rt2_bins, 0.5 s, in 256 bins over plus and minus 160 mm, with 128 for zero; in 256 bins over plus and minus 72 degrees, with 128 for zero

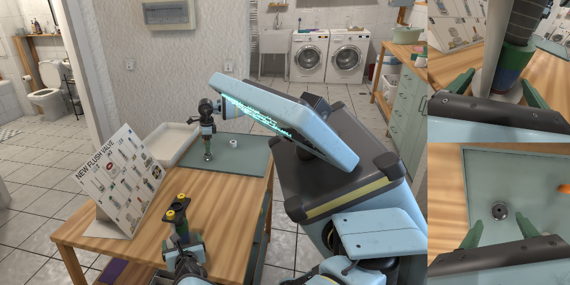R 458 -587 881, 1 1 -100, 5 -100 -1, 71. L 508 -23 842, 29 -91 -31, -95 -30 1, 99. Base. Camera 327 641 1553, 7 -88 -47, -100 -5 -6

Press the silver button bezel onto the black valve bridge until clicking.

0 130 127 103 128 128 128 110 128 128 128 128 128 128 51 128 128 128
